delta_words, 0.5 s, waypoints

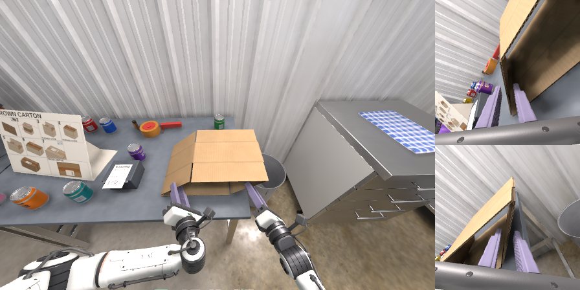R 133 543 290, -28 20 94, 61 79 2, 26. L -163 539 284, -39 29 87, 62 79 2, 26. Base. Head 0 46. Camera 1365, 0 72 70, 100 0 0

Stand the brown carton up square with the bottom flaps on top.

R left 2 away 99 cw 1 L left 3 down 1 away 98 tipaway 6 cw 8 B500500500
